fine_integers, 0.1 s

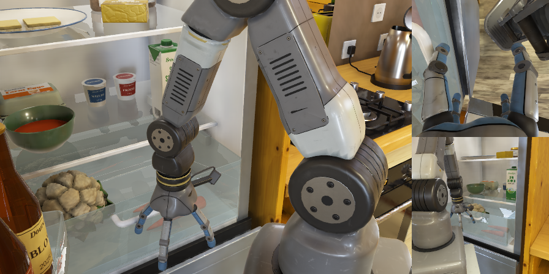R 278 -98 967, 4 -5 -100, 1 100 -5, 126, tips 0 -72 123, 72 0 123, 0 72 123, -70 0 124. Camera 104 452 1477, 18 -87 -46, -98 -20 1
27769,-9773,96674,71,30994,-710,12610,0,-7201,12345,7247,0,12324,0,7240,12327,-7047,0,12408

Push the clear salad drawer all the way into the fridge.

30749,-12823,96391,88,30525,-1398,12610,0,-7253,12323,7235,0,12329,0,7235,12329,-7348,0,12308
